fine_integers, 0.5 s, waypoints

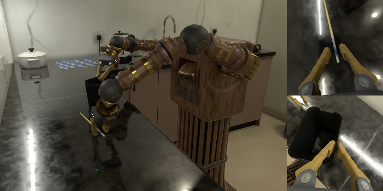R 518 -165 976, 58 40 -71, 51 -86 -6, 2. L 607 149 878, 9 -49 -87, -99 -17 0, 26. Camera 785 910 1301, -39 -85 -35, -91 42 0
51768,-16516,97573,-26034,-6749,-10397,199,60709,14941,87797,21016,-17728,5658,2601

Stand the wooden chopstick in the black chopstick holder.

51857,-16499,97484,-26004,-6724,-10401,46,60698,14867,87230,21003,-17726,5642,693
